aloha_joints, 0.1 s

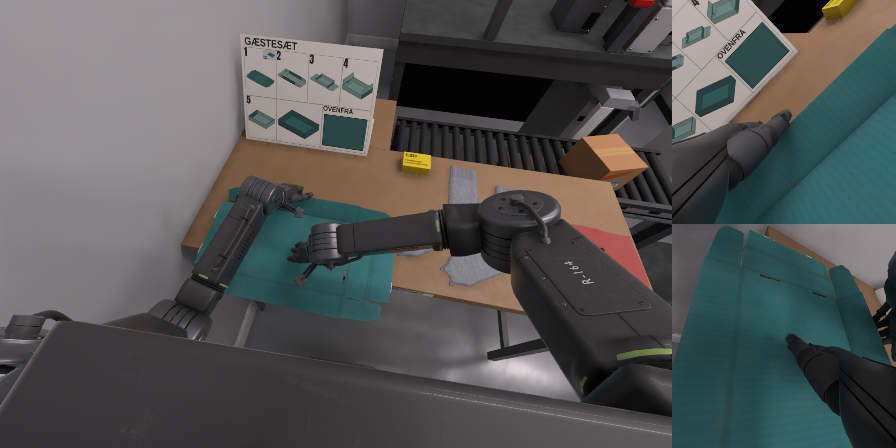R joints 65 5 -111 90 -136 55 -125, 369 99 822, -18 -20 -96, 63 73 -27, 24, tips 46 87 63, 21 120 83, 5 128 87, -14 113 91, -33 102 73. L joints 11 15 -15 92 12 -65 10, 531 192 831, -4 0 -100, -99 11 4, 0, tips 54 -80 67, 19 -72 89, 4 -71 93, -12 -69 90, -27 -90 84. Torso joints 819. Base. Head 8 59. Camera 120 11 1474, 51 7 -86, 14 -99 0
[0.200, 0.268, -0.267, 1.609, 0.217, -1.128, 0.173, 0.00, 0.054, -0.080, 0.067, 0.019, -0.072, 0.089, 0.004, -0.071, 0.093, -0.012, -0.069, 0.090, -0.027, -0.090, 0.084, 1.126, 0.095, -1.942, 1.575, -2.379, 0.959, -2.182, 0.30, 0.046, 0.087, 0.063, 0.021, 0.120, 0.083, 0.005, 0.128, 0.087, -0.014, 0.113, 0.091, -0.033, 0.102, 0.073, 0.819, 0.000, 0.000, 0.000, 0.145, 1.027]

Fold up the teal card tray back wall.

[0.194, 0.270, -0.267, 1.618, 0.214, -1.127, 0.173, 0.00, 0.054, -0.081, 0.067, 0.019, -0.066, 0.088, 0.004, -0.070, 0.094, -0.011, -0.065, 0.089, -0.027, -0.088, 0.085, 1.125, 0.082, -1.944, 1.538, -2.323, 0.966, -2.211, 0.31, 0.046, 0.087, 0.063, 0.021, 0.120, 0.083, 0.004, 0.129, 0.085, -0.022, 0.116, 0.088, -0.033, 0.103, 0.072, 0.819, 0.000, 0.000, 0.000, 0.145, 1.027]
